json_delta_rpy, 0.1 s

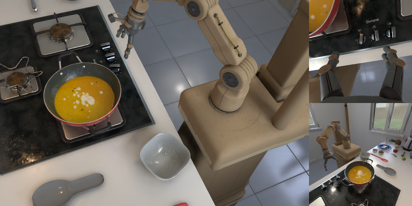R 306 -339 132, 35 -1 -94, -15 -99 -5, 98, tips 0 -56 123, 10 56 124, -10 56 123. Camera 563 442 948, -26 -50 -82, -92 39 6

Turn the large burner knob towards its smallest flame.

{"arm": {"position": {"x": -0.2, "y": 0.2, "z": 1.0}, "grip": 1.00}}
